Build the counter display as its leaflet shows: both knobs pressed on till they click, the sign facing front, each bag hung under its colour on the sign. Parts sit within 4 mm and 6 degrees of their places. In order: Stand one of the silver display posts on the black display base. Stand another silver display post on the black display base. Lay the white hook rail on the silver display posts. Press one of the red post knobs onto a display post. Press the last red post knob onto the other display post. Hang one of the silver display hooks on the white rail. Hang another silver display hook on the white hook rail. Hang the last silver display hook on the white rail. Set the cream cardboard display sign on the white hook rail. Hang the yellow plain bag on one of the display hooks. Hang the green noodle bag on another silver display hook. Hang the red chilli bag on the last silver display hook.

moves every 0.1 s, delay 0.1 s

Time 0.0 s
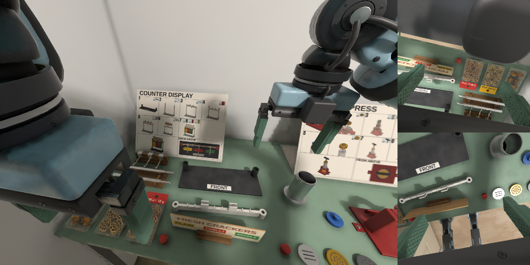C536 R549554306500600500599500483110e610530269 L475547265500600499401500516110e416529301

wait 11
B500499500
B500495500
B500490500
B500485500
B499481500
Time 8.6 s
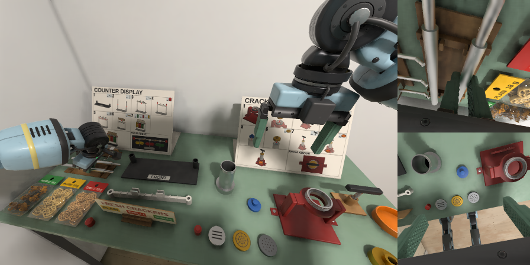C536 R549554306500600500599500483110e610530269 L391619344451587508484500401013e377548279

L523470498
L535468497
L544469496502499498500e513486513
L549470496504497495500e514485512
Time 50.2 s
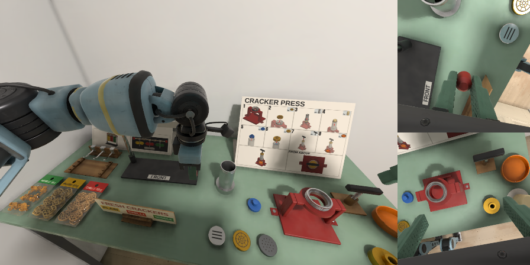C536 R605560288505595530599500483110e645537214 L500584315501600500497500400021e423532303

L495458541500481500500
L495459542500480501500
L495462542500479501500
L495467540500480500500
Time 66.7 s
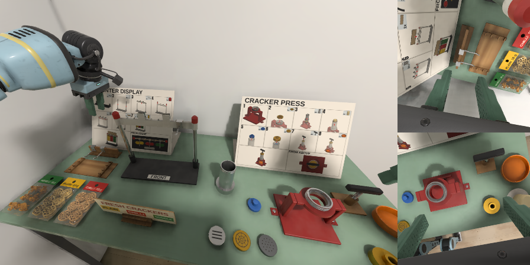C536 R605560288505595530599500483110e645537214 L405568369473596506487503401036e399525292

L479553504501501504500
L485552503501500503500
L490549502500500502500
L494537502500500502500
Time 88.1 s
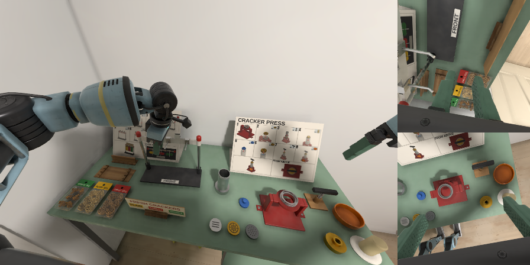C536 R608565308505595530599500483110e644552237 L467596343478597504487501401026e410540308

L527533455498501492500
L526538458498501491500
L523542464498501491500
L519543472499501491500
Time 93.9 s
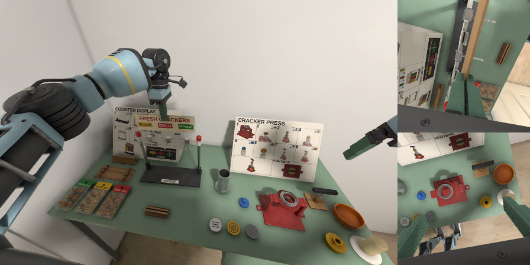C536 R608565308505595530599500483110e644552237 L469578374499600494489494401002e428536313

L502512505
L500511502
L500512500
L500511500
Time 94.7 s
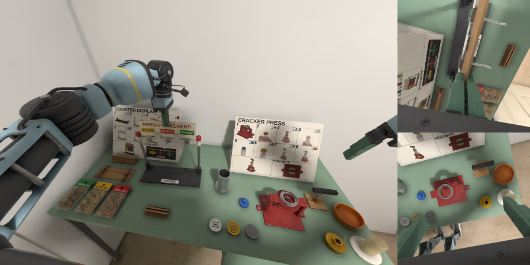C536 R608565308505595530599500483110e644552237 L469586376498600493489493401002e431541314

hold
L500501500500500500524
hold
L500501500
hold
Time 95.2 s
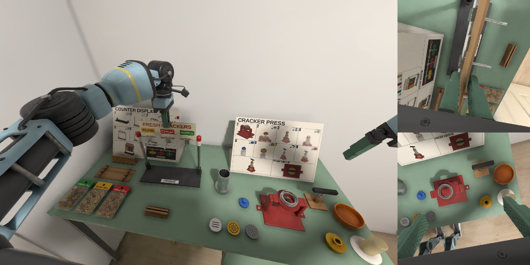C536 R608565308505595530599500483110e644552237 L470586376498600493489493401020e431541314

hold
hold
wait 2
L500495500
L499488500499499500500
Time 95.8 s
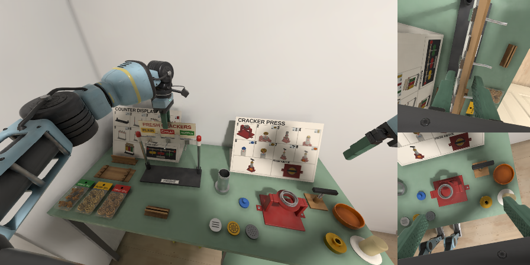C536 R608565308505595530599500483110e644552237 L470586376498600493489493401026e431541314

L498478496499496500500
L494472490499492501540
L483472481497485502540
L471478473496479503540e462484489
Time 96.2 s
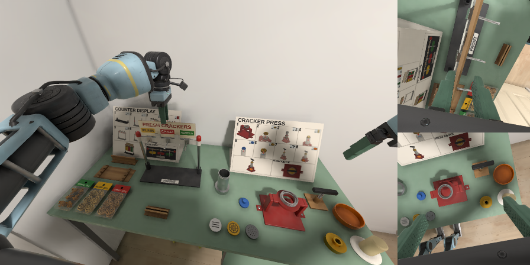C536 R608565308505595530599500483110e644552237 L468578374498600492496492400028e430536313

L459489471496476504540e452483484
L450500473495475504537e451487481
L446512478495476504500e455498482
L445518484495477505500
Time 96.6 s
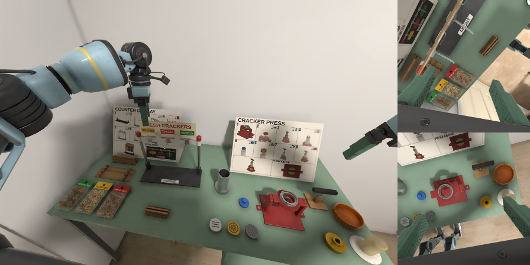C536 R608565308505595530599500483110e644552237 L451573363497599485531487406086e411530307

L446524488496479505500
L447529490496481505500
L449532492496482505500
L451534494497483505500
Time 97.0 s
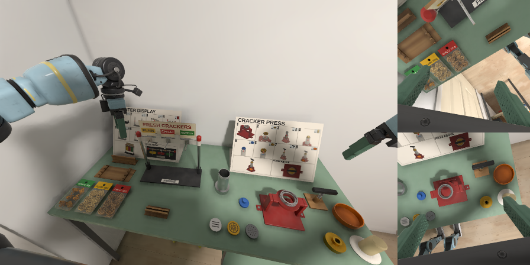C536 R608566309505595530599500483110e644552237 L428583357496597478560485422094e395535300

L453537495497483505500
L455540496497483505500
L459543497497483506500
L461546497497483506500
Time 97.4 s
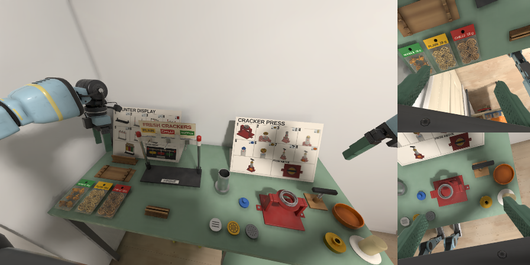C536 R608565309505595530599500483110e644552237 L407599354496596472580486441094e387543296

L466549497498483506500e500516502
L471551497498483507500e505519505
L478551498498483507500
L484549498498484506500
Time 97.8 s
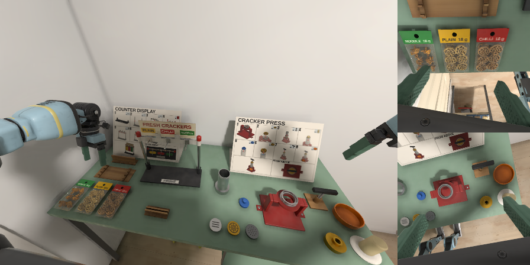C536 R608565308505595530599500483110e644552237 L391621353495594466594493465094e388551296

L491538498498488505500
L496525499499493504500
L498512500500497502500
hold
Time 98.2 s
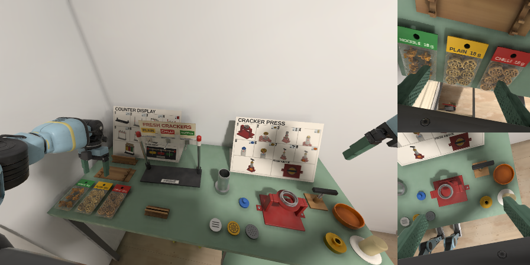C536 R608565308505595530599500483110e644552237 L386638352495593463599499484094e393561300

hold
hold
L500505496
L500511491
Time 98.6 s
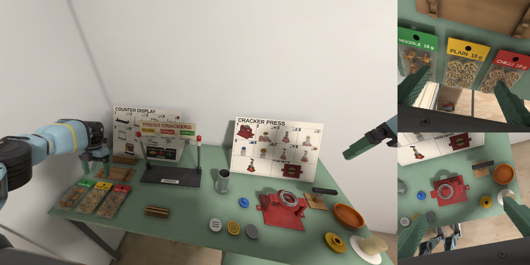C536 R608565309505595530599500483110e644552237 L386639352495593463599500484094e394562300

L498519486501500501500
L498525482
L498527482
L498525486
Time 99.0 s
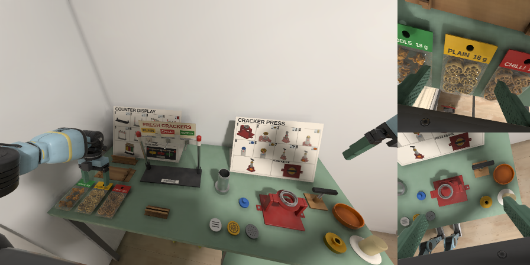C536 R608565309505595530599500483110e644552237 L386648345494593463599501484094e389563296

L499521490
L499517493
L499512496
L500507497500500500467
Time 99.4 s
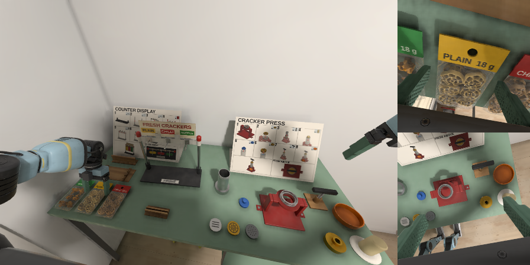C536 R608565309505595530599500483110e644552237 L385657341494593463599500484094e387567294

hold
hold
hold
hold
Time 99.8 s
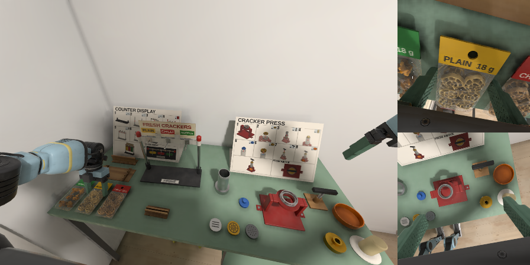C536 R608565309505595530599500483110e644552237 L385658340494593463599500484070e387568294

hold
hold
hold
L500497500
L500493500
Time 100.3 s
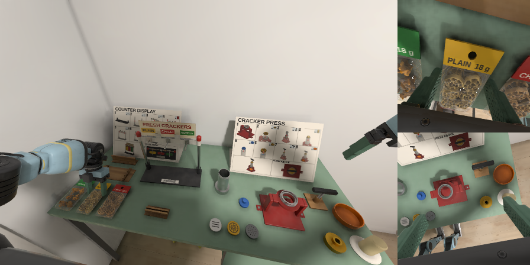C536 R608565309505595530599500483110e644552237 L385658340494593463599500484063e388568294

L500484501502501500500
L502475501504501499500
L506466503509501497500
L512460505514502495500
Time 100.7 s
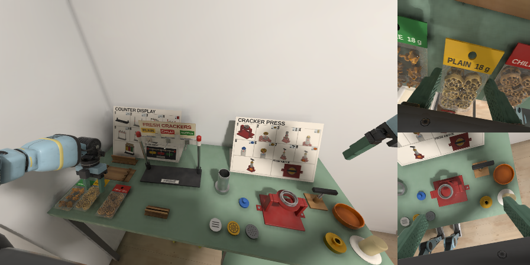C536 R608565309505595530599500483110e644552237 L386649341495595468599500483063e383563291

L522459507519503493500e471475468
L532462510523503492500
L541470513524503491500
L546477515525504492500
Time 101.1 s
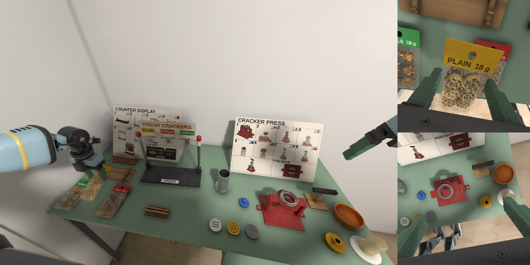C536 R608565308505595530599500483110e644552237 L397632345504600499598495479063e371553278

L547484517526504493500
L544488517525503493500
L533494513519502494500
L521497509512502496500
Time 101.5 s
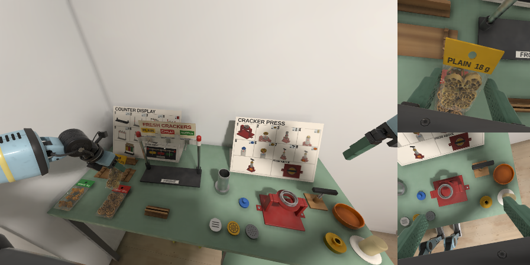C536 R608565308505595530599500483110e644552237 L417625351516593534596494471063e367553271

L510499505506501498500
hold
L500501500
hold
hold
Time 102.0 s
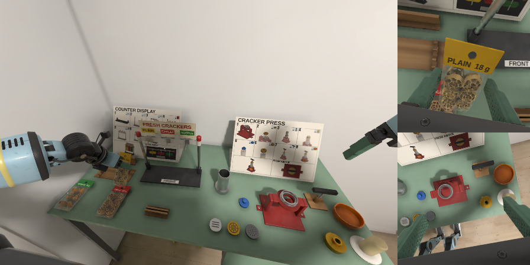C536 R608565308505595530599500483110e644552237 L421625353519589541595494470063e367553270

hold
hold
L499501501
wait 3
B498498503
B494493510
